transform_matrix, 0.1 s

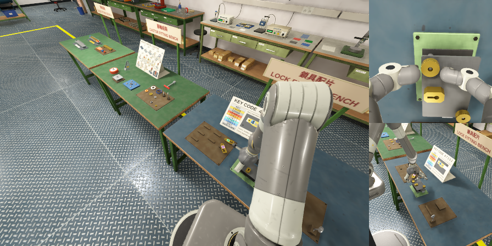R 484 63 73, -1 1 -100, 97 -26 -1, 25, tips 0 -26 158, 30 124 157, 0 23 160, -30 124 157. Base. Camera 6 196 902, 55 33 -77, 51 -86 0
matrix: 0.257 0.966 -0.007 0.484 0.966 -0.257 0.006 0.063 0.004 -0.009 -1.000 0.073; gripper: 0.025; thumb: 0.000 -0.026 0.158; index: 0.030 0.124 0.157; middle: 0.000 0.023 0.160; ring: -0.030 0.124 0.157
base: 0.000 0.000 0.000

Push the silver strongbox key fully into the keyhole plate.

matrix: 0.274 0.962 -0.007 0.482 0.962 -0.274 0.006 0.056 0.004 -0.008 -1.000 0.090; gripper: 0.015; thumb: 0.000 -0.021 0.158; middle: 0.000 0.018 0.160; ring: -0.030 0.124 0.158
